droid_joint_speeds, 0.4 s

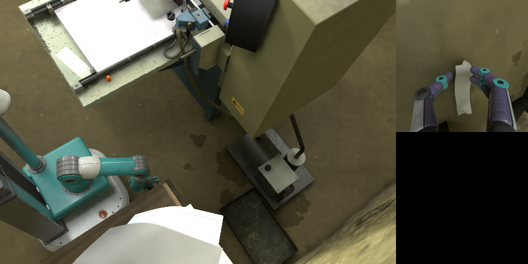R joints 25 100 92 -7 -43 2, 394 -111 36, 43 1 -90, 90 2 43, 29, tips 0 -23 122, 10 20 123, -10 20 123. Torso joints 78. Camera 107 -651 2163, 30 28 -91, 81 -58 8

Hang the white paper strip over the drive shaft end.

[-0.01, 0.05, -0.10, -0.03, 0.05, 0.01, 0.73, 0.000, 0.003, 0.001, 0.000, -0.001, 0.000, 0.000, -0.001, 0.000, 0.000]
